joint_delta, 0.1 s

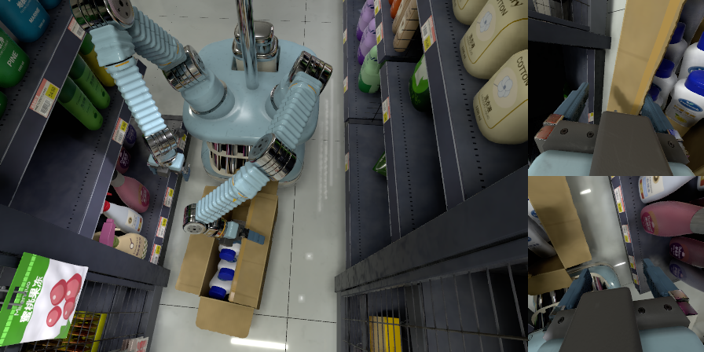R joints -23 17 -18 135 -41 41 45, 370 -227 387, -1 -18 -98, -8 -98 18, 94. L joints -15 81 22 73 -78 94 67, 543 51 259, 8 72 -68, -7 -68 -73, 94. Torso joints 98. Camera 758 152 1312, -40 -7 -92, -10 99 -3

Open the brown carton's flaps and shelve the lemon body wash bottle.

R501503499501498496502500 L511464515528500517495500 T502
